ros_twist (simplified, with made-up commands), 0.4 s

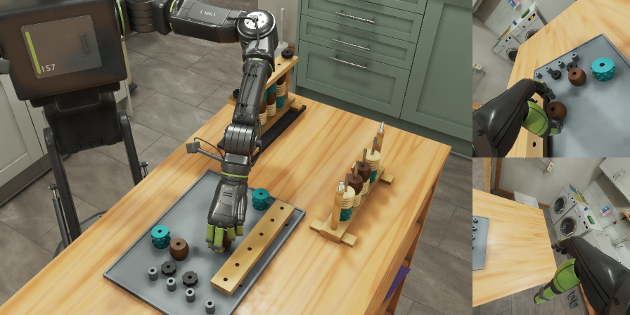R 580 -180 341, 0 0 -100, 100 0 0, 96, tips 15 -12 123, 21 106 124, 4 106 125, -13 107 122, -28 104 102. L 583 234 51, -1 0 -100, -81 59 1, 50, tips 15 -13 124, 24 -78 125, 6 -78 126, -10 -40 66, -22 -40 59. Base. Camera 1302 27 938, -71 24 -66, 34 94 -2

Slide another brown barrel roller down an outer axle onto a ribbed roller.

right_twist: {linear: {x: 0.000, y: 0.000, z: 0.000}, angular: {x: 0.00, y: 0.00, z: 0.00}}
right_gripper: {position: 0.096}
right_thumb: {thumb_x: 0.000, thumb_y: 0.000, thumb_z: 0.000}
right_index: {index_x: 0.000, index_y: 0.000, index_z: 0.000}
right_middle: {middle_x: 0.000, middle_y: 0.000, middle_z: 0.000}
right_ring: {ring_x: 0.000, ring_y: 0.000, ring_z: 0.000}
right_little: {little_x: 0.000, little_y: 0.000, little_z: 0.000}
left_twist: {linear: {x: 0.000, y: 0.000, z: -0.028}, angular: {x: 0.00, y: 0.00, z: 0.00}}
left_gripper: {position: 0.036}
left_thumb: {thumb_x: 0.000, thumb_y: -0.012, thumb_z: 0.000}
left_index: {index_x: 0.000, index_y: 0.016, index_z: 0.000}
left_middle: {middle_x: -0.001, middle_y: 0.020, middle_z: 0.000}
left_ring: {ring_x: 0.000, ring_y: 0.000, ring_z: 0.000}
left_little: {little_x: 0.000, little_y: 0.000, little_z: 0.000}
cmd_vel: {linear: {x: 0.000, y: 0.000}, angular: {z: 0.000}}
